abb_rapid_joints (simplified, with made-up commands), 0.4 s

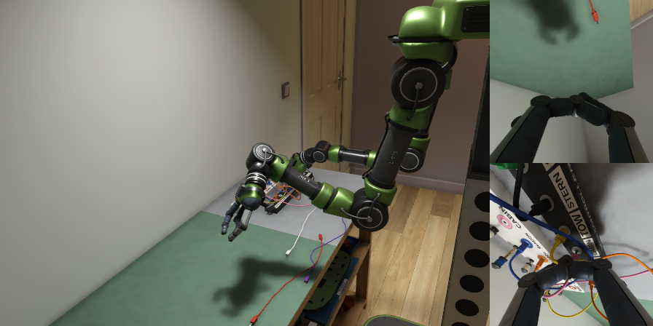R joints -3 2 91 -12 -31 -142, 632 -175 858, 43 24 -87, -87 39 -32, 0, tips 0 -7 146, 12 -22 98, -12 12 145. L joints 15 8 113 -66 -106 -73, 480 494 1039, 28 57 -77, -75 63 19, 0, tips 0 18 145, 12 21 97, -12 -20 147. Torso joints 685. Base. Camera -52 1223 1624, 50 -78 -39, -85 -52 -7
T_ROB_R: MoveAbsJ [-2.7,1.9,90.7,-11.7,-30.7,-141.6], v10, fine, tool0;
T_ROB_R: g_MoveTo 0.0;
T_ROB_R: Set_thumb [0.0,-7.1,145.8];
T_ROB_R: Set_index [11.5,-21.6,97.5];
T_ROB_R: Set_middle [-11.5,12.4,144.9];
T_ROB_L: MoveAbsJ [14.7,7.5,112.7,-66.4,-106.2,-72.6], v10, fine, tool0;
T_ROB_L: g_MoveTo 0.0;
T_ROB_L: Set_thumb [0.0,17.6,145.5];
T_ROB_L: Set_index [11.5,21.4,97.1];
T_ROB_L: Set_middle [-11.5,-19.8,146.7];
Set_torso [684.5];
Set_base [0.0,0.0,0.0];

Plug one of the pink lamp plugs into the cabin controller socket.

T_ROB_R: MoveAbsJ [-2.5,1.9,89.5,-12.0,-29.5,-141.3], v20, fine, tool0;
T_ROB_R: Set_thumb [0.0,5.2,139.9];
T_ROB_R: Set_index [11.5,-21.2,97.0];
T_ROB_R: Set_middle [-11.5,-5.1,137.4];
T_ROB_L: MoveAbsJ [14.7,7.6,112.7,-66.4,-106.2,-72.6], v10, fine, tool0;
T_ROB_L: g_MoveTo 0.4;
T_ROB_L: Set_thumb [0.0,18.1,145.6];
T_ROB_L: Set_index [11.5,21.4,97.8];
T_ROB_L: Set_middle [-11.5,-19.7,146.7];
Set_base [0.0,-0.2,0.0];
